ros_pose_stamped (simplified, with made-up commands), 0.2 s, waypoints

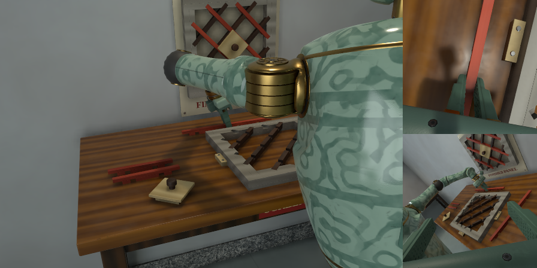R 382 -349 328, 34 93 -15, 84 -37 -39, 110. L 658 294 18, 9 -29 -95, -96 -29 0, 13. Base. Camera -542 371 484, 92 2 -38, 0 -100 -5
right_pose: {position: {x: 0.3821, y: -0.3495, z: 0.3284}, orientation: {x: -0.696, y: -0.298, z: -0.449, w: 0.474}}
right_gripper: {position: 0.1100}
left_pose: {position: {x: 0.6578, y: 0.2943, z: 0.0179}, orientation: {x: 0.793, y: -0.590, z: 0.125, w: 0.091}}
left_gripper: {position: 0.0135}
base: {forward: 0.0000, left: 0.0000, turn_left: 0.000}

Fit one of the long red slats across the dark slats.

right_pose: {position: {x: 0.3823, y: -0.3492, z: 0.3286}, orientation: {x: -0.696, y: -0.299, z: -0.449, w: 0.474}}
left_pose: {position: {x: 0.6578, y: 0.2943, z: 0.0379}, orientation: {x: 0.795, y: -0.587, z: 0.124, w: 0.093}}
left_gripper: {position: 0.0010}
base: {forward: 0.0002, left: -0.0003, turn_left: 0.000}
